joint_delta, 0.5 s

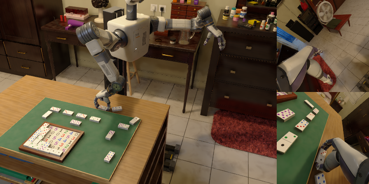R joints -25 125 -26 126 -74 64 11, 200 -473 838, -1 0 -100, -98 -21 1, 58, tips 15 10 124, 24 82 126, 6 83 125, -10 40 66, -21 39 60. L joints 83 46 -53 107 63 -101 49, 569 214 1110, 0 0 -100, -100 0 0, 96, tips 15 12 123, 21 -106 124, 4 -106 125, -13 -107 122, -28 -104 102. Torso joints 650. Base. Camera 1151 -1399 1814, -50 67 -55, 80 60 2

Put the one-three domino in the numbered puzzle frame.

R528517487510518511488483t501513499i499495500m500493499r500500495l501501495 L500501501501501500500500 B500500500
